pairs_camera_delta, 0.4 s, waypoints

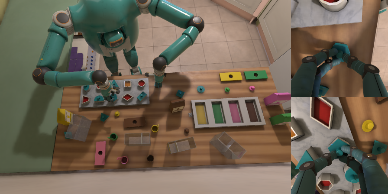R -207 -4 1005, 7 39 92, -32 88 -35, 4, tips 0 -13 144, 12 11 146, -12 5 145. L 87 -90 1059, 6 35 94, 9 -94 34, 5, tips 0 14 145, 12 -12 146, -12 -5 145. Base. Camera 1841, -6 -35 -93

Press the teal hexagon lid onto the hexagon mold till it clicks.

R: position x=-1 y=+2 z=+3 rotation rx=+0.3 ry=-0.2 rz=+0.2 grip=-4 thumb thumb_x=+0 thumb_y=+1 thumb_z=+0 index index_x=+0 index_y=-2 index_z=+0 middle middle_x=+0 middle_y=+1 middle_z=+0 | L: position x=+0 y=+1 z=-1 rotation rx=-0.1 ry=+0.1 rz=+0.3 grip=-5 thumb thumb_x=+0 thumb_y=-4 thumb_z=-1 index index_x=+0 index_y=+4 index_z=-1 middle middle_x=+0 middle_y=+1 middle_z=-1 | base forward=+1 left=+0 turn_left=+0.0
